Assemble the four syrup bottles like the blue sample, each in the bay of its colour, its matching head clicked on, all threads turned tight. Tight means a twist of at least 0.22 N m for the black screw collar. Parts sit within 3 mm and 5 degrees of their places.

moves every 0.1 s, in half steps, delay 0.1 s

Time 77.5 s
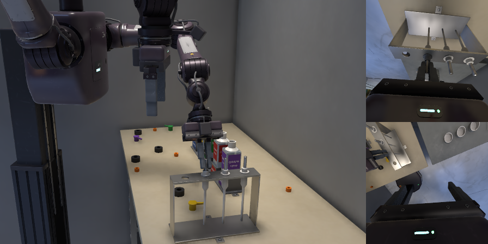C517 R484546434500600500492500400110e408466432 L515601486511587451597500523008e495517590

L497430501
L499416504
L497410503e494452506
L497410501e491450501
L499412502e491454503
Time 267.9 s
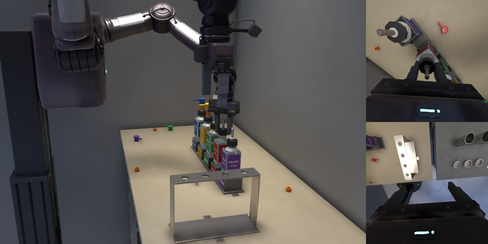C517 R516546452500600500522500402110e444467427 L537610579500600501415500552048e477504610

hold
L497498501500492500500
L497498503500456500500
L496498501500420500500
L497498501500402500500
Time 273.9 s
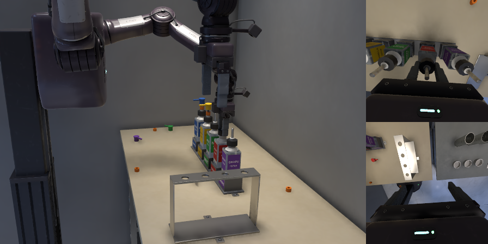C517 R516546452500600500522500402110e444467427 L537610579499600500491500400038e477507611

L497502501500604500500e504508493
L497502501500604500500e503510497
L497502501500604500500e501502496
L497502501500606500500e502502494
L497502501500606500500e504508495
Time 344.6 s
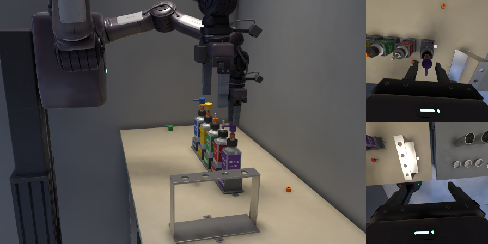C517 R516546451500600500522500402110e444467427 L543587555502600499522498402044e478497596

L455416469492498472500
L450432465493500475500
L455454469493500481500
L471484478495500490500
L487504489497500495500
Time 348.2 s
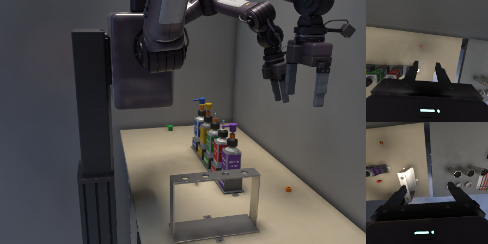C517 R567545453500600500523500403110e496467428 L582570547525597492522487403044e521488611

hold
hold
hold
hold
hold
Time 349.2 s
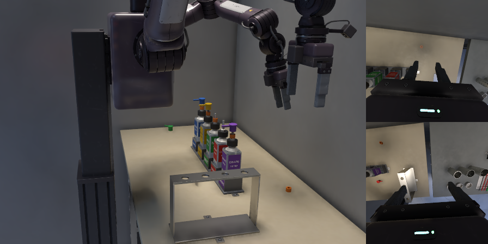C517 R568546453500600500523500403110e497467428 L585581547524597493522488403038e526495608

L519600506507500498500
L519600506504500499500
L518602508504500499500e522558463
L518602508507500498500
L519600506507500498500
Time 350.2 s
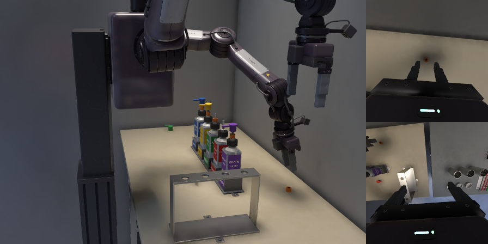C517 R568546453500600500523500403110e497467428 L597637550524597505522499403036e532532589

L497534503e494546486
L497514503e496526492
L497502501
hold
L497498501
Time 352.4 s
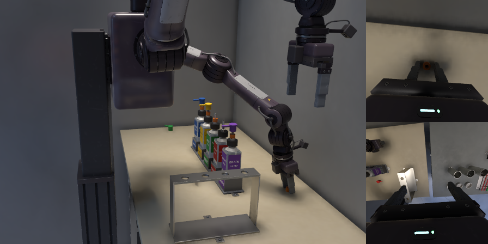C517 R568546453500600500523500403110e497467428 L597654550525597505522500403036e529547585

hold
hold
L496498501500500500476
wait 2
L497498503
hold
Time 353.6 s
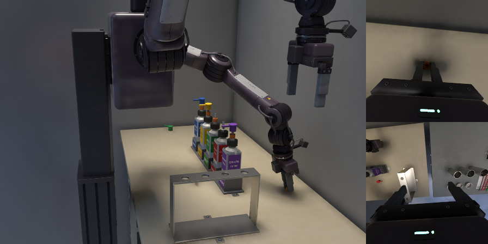C517 R568546453500600500523500403110e497467428 L597652550525597505522500403018e530544587

L490412505
L482400509
L473400512
L460404519
L448412525e494442557
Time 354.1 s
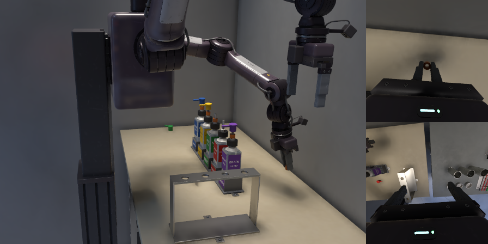C517 R568546453500600500523500403110e497467428 L593627552525597505522500402018e531529603

L437420532e487450561
L428428536e481460565
L423434536e476462562
L421440538e472444556
L418444539e468428548
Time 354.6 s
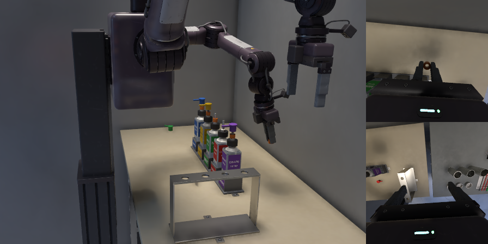C517 R568546453500600500523500403110e497467428 L575607561525597505522499402018e525515621

L418446541e463430545
L415450542e457432543
L413454543e450438543
L411458543e445442539
L413464543e443456540
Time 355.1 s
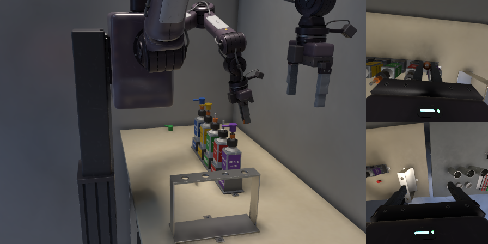C517 R568546453500600500523500403110e497467428 L550591573525597505522500402018e512496634

L423480536
L438500528
L464516520
L484522510
L495514503
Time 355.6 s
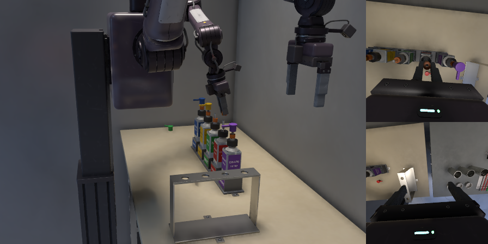C517 R568546453500600500523500403110e497467428 L537592580525597505522500403018e505495641

L498504499
hold
hold
hold
hold
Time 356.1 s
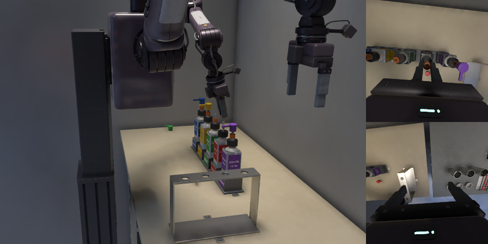C517 R568546453500600500523500403110e497467428 L537592580525597505522500403018e505496641

hold
hold
hold
L497500501
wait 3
L499504502
L499510502
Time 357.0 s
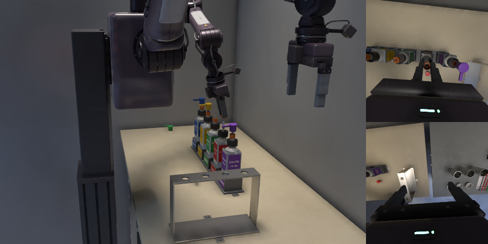C517 R568546453500600500523500403110e497467428 L538593580524597505522500403018e505496641

L497518501
L497522501
L497526501
L497528501
L496526501
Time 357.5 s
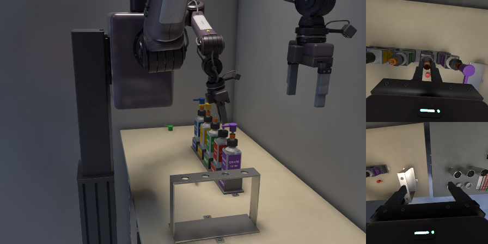C517 R568546453500600500523500403110e497467428 L538599580524597506522500402018e508500641

L497522501
L497516501
L497512501
L497506501
hold
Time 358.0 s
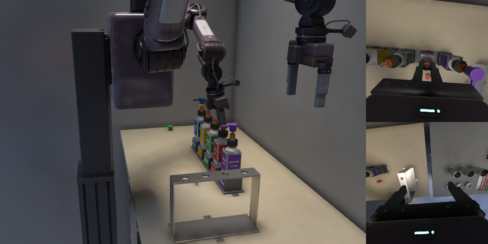C517 R568546453500600500523500403110e497467428 L538604580525597505522500403018e509503640

hold
L497500501500500500528
hold
hold
hold
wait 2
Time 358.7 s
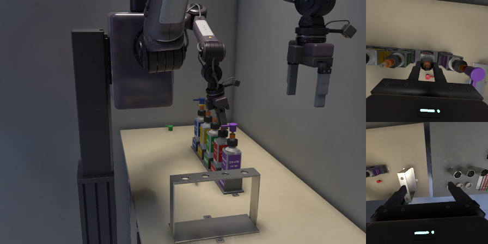C517 R568546453500600500523500403110e497467428 L538604580524597506522500403046e509503640

hold
hold
L497490501
L497476501
L502456507e482470505
L510436516
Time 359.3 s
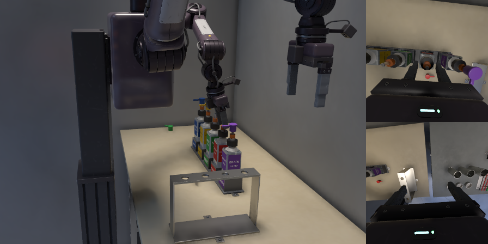C517 R568546453500600500523500403110e497467428 L538599580524597506522500402046e507499641

L522436536499504502500
L534454565498508506500
L538474586498512508500
L531490598499514508500
L524502602499514508500e445516533
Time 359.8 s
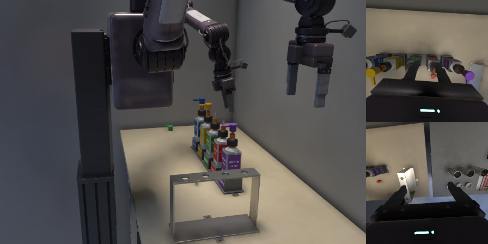C517 R568546453500600500523500403110e497467428 L547588598520598503514500401046e490498652

L516508602499514508500e449516528
L507514601499516508500e458516520
L500516603499516508500
L494518603501516509500
L488522601501514509500
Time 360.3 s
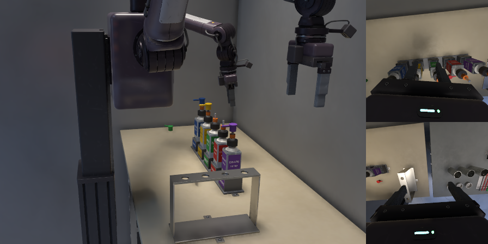C517 R568546453500600500523500403110e497467428 L549592627511599499500499400046e478503658

L484524602501514509500
L480524601501516509500
L475526599502516507500
L471526598502514507500
L465528596501514509500
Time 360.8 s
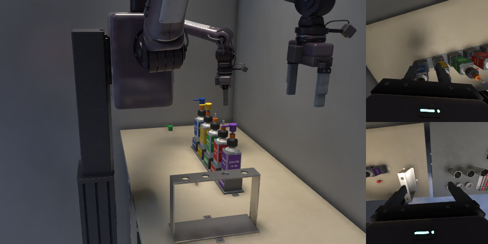C517 R568546453500600500523500403110e497467428 L545599652504600499487499401046e471508661

L461528595503516509500
L457528593504516508500
L456528591504514508500e497520503
L451530587504514508500
L447532586503516509500
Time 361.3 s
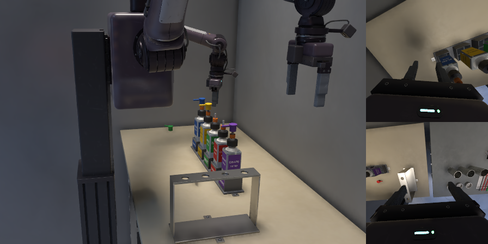C517 R568546453500600500523500403110e497467428 L534607678496600501474500404046e469513662

L443530585503516509500e504516501
L440530582504514508500e504520501
L435532578504514508500e497524503
L432534575504516508500
L429534570504514508500
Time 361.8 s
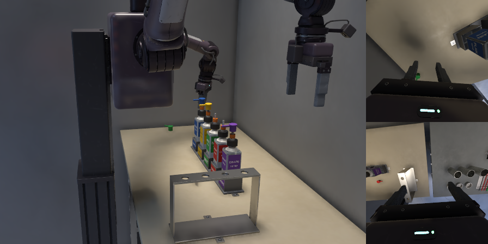C517 R568546454500600500523500403110e497467428 L516618703487599505459499409046e469518662

L426534567506514508500
Re507498504 L422536561506516508500e491528501
L417538555506516508500e489532503
L415542548506514506500
L418546541504514506500
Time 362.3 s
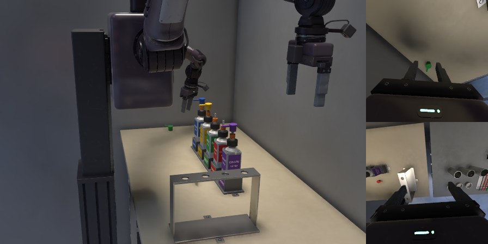C517 R568546454500600500523500403110e497467428 L495629721481598512446500416046e466525663

L421550529504512506500
L434556517505508504500
L455550509504506501500
L479538501
L492522498
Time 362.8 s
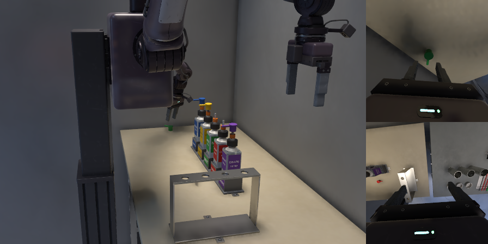C517 R568546454500600500523500403110e497467428 L480643726479597516440500420046e465530662

hold
hold
hold
hold
L499498497
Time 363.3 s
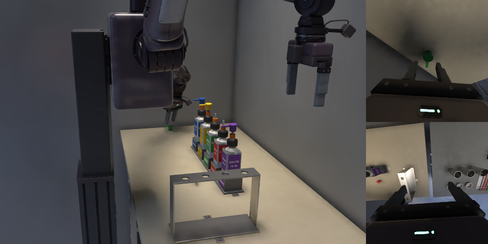C517 R568546454500600500523500403110e497467428 L480644726479597516440500420046e465531662

hold
L499500496
L500502494500502500500
L500506494
L500510494500502500500
L499516496
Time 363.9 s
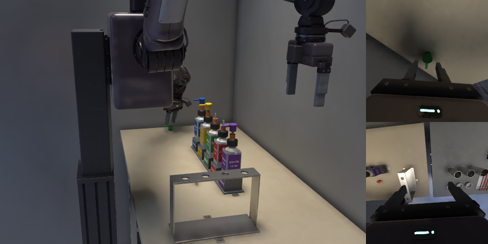C517 R568546454500600500523500403110e497467428 L480646725479597516439500421046e466532662

L501520498
L499522497
L499522497
L499518497
L499514497
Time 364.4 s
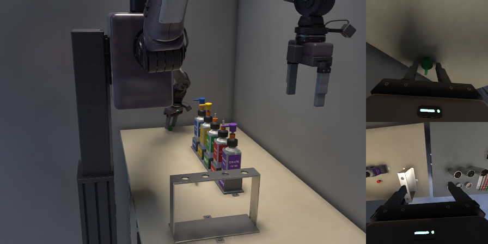C517 R568546454500600500523500403110e497467428 L480652725479597516439500421046e470537661

hold
L499500497
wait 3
L499496497
L499494496
hold
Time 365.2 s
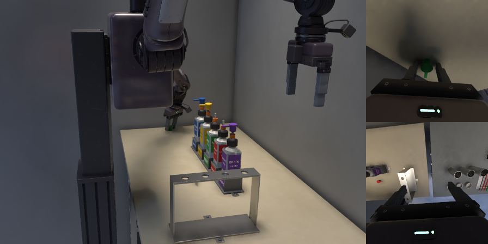C517 R568546454500600500523500403110e497467428 L480653725479597516439500421046e470537660

hold
hold
L499498497500500500460
L499498497500500500460
L499498497500500500460
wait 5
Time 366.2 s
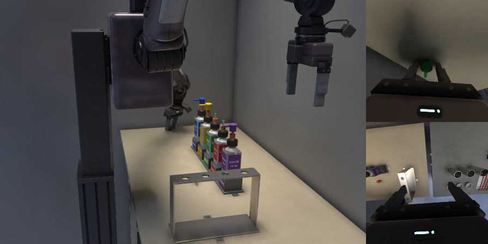C517 R568546454500600500523500403110e497467428 L480653725479597516439500421036e470537660

L499496497500500500464
hold
L499488497
L499472497
L511450497502498501500
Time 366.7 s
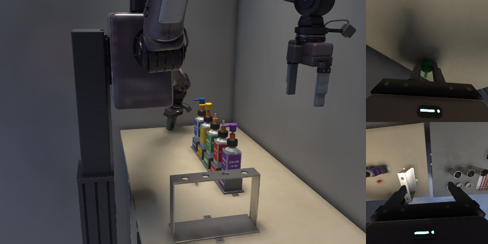C517 R568546454500600500523500403110e497467428 L480651725479597516439500421027e468535661

L535428496500496500500
L559422487500490500500
L574430478500486500500
L586438469499484502500
L587444459499482502500
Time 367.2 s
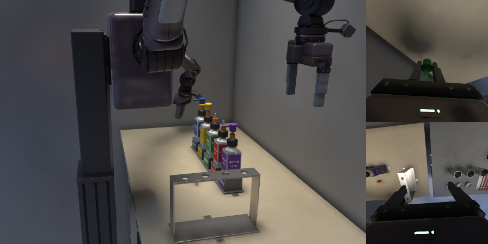C517 R568546454500600500523500403110e497467428 L500631720478597513448500414027e471527662

L585448450500482500500
L580452442500482500500
L576454434500482500500
L571454428500482500500
L569454423500482500500
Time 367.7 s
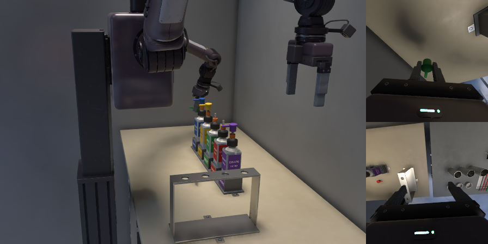C517 R568546454500600500523500403110e497467428 L521618702476597510464500407027e480523660

Re506500500 L564456418500482500500e538478487
L557458415500482500500e536468486
Re505498504 L553456412500482500500e534468486
L546458408498482499500e537464483
L539460403497482501500e531458481
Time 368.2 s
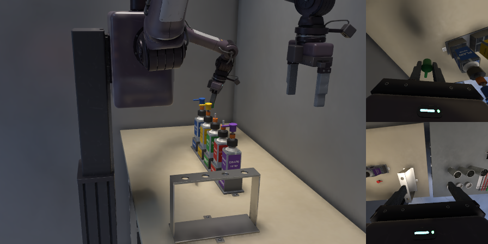C517 R568546453500600500523500403110e497467428 L535608681474596506479500402027e488514657

L536458402500482500500e531460481
L528462400500482500500e527464481
L523462396498482499500e523466482
L517462396500482500500e521468481
L511464394500482500500e518472483
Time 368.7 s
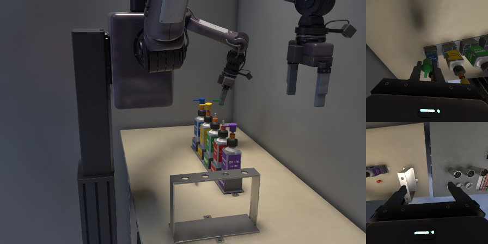C517 R568546453500600500523500403110e497467428 L544597650474596502497501400027e493503652

L505466392498482499500e514470483
L494470393498482499500e512466481
L486472393500482500500e511462480
L477474394500482500500e507472485
L469480395498482499500e502488494
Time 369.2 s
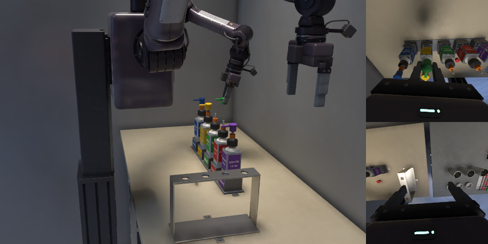C517 R568546453500600500523500403110e497467428 L541590624474597498512501401027e494494648

L460490403497482501500e500502500
L454500414497486501500e499506504
L458512436498492499500
L471518466
L486516485
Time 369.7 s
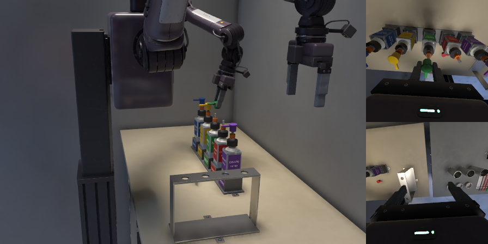C517 R568546453500600500523500403110e497467428 L531591604474597494522500402027e494496649

L495508496500498500500
hold
hold
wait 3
L497500503
hold
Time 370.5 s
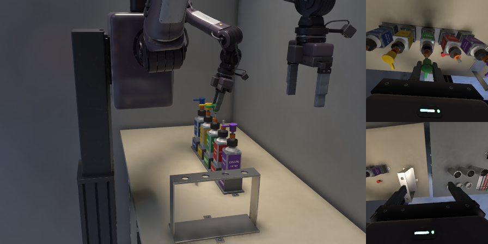C517 R568546453500600500523500403110e497467428 L531592603474596494523500403027e494496649

L497500503
hold
hold
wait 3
L498504499
L498510499500498500500
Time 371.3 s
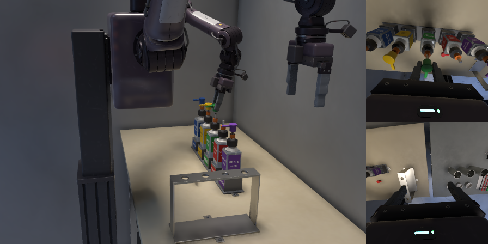C517 R568546453500600500523500403110e497467428 L531592603474597494523500403027e494496649

L497518501
L496522501
L496522501
L496520501
L496520501
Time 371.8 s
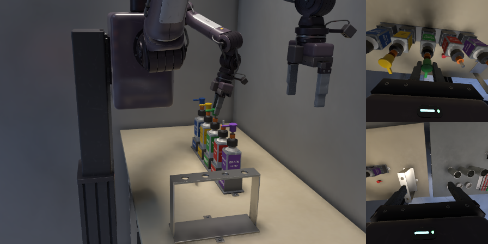C517 R568546453500600500523500403110e497467428 L531597603474597494524500403027e495499650

L494526500
L494530500
L492532499
L492534499
L492530499
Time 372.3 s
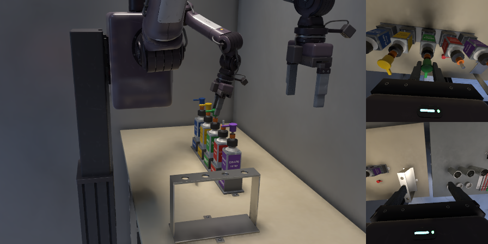C517 R568546453500600500523500403110e497467428 L531597603475597494524501403028e496499649

L494518500
L496502501
L496492501
L496482501
L496482499
